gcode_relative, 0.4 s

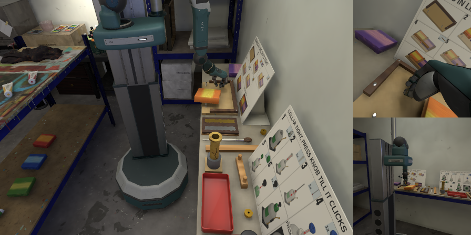R -26 494 47, -22 4 -97, 17 98 0, 7, tips 15 33 125, 21 54 126, 4 55 126. Base. Camera 1080 209 735, -77 1 -64, 7 100 -6

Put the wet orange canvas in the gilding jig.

G91 G1 X1.8 Y-2.1 Z31.6 A0.0 B0.0 C0.0 S96.0
M100 (thumb) 0.0 -44.5 -5.4
M100 (index) 0.1 46.6 -7.3
M100 (middle) -0.1 49.3 -6.5
